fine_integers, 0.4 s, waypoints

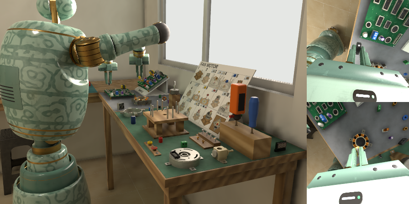R 570 -80 180, 24 21 -95, 64 -77 -1, 9. L 540 154 119, 0 1 -100, 87 -50 0, 14. Base. Camera -579 -1073 389, 77 60 -24, 61 -79 -1
57022,-8029,18047,-28093,-10185,-4643,949,53992,15416,11853,-27117,-15733,-116,1362,0,0,0

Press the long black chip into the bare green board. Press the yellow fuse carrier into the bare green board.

56978,-8082,18081,-28089,-10184,-4656,0,53951,15360,11899,-27117,-15733,-127,21,2801,3748,-122
